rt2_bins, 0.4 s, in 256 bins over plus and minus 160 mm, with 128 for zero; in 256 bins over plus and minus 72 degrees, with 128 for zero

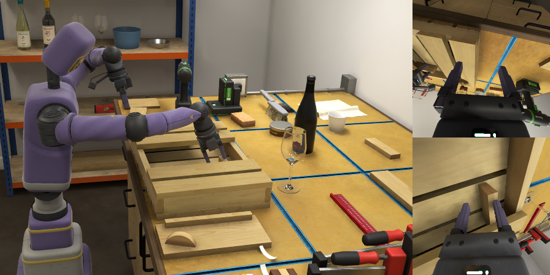R 550 -153 72, 36 0 -93, 93 0 36, 44. L 287 149 172, 24 -14 -96, 0 99 -14, 68. Camera 114 -1641 803, 24 89 -39, 97 -24 4

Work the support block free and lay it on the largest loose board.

0 121 162 128 128 129 128 92 128 127 128 128 128 128 1
